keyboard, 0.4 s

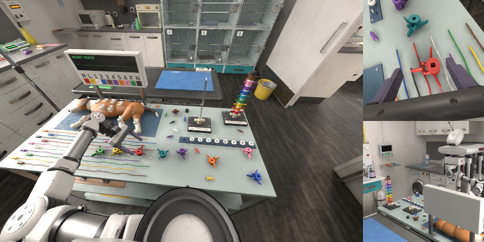R -240 557 348, 69 70 -17, -25 0 -97, 79. Base. Camera 605, 0 72 69, 100 0 0

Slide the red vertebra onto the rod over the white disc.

> d11 f25 s3 q1 x40
